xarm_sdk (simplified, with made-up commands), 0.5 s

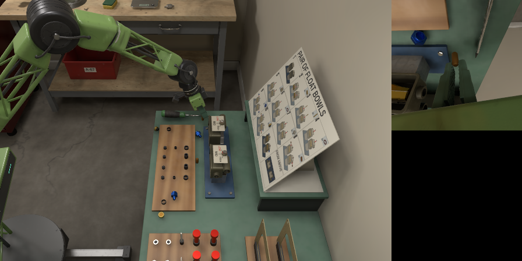R 1005 167 926, 36 -16 -92, 1 99 -17, 10. Base. Camera 782 -726 1866, 13 65 -75, 98 -19 1
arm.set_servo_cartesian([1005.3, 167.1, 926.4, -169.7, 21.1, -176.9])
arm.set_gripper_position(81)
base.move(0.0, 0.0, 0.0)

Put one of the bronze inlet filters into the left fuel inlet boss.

arm.set_servo_cartesian([1024.5, 160.2, 943.4, -150.0, -5.2, -147.1])
arm.set_gripper_position(58)
base.move(0.2, -0.3, 0.0)
